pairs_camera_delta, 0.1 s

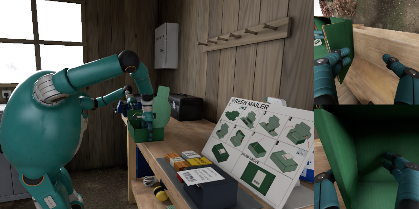R -50 180 1128, 1 99 15, -30 -14 94, 72, tips 0 -45 146, 12 44 146, -12 44 147. L -161 80 1449, 28 83 -49, -22 55 81, 71, tips 0 45 145, 12 -44 147, -12 -44 146. Base. Camera 375, 1 -99 -16

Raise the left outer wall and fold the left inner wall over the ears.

R: position x=-1 y=+10 z=+1 rotation rx=-1.6 ry=+0.3 rz=-0.6 grip=+6 thumb thumb_x=+0 thumb_y=+0 thumb_z=+0 index index_x=+0 index_y=+13 index_z=+1 middle middle_x=+0 middle_y=+0 middle_z=+1 | L: position x=+11 y=-10 z=-27 rotation rx=-1.7 ry=+0.1 rz=-0.5 grip=+1 thumb thumb_x=+0 thumb_y=+0 thumb_z=+0 index index_x=+0 index_y=+0 index_z=+0 middle middle_x=+0 middle_y=+0 middle_z=+0 | base forward=+0 left=+0 turn_left=+0.0
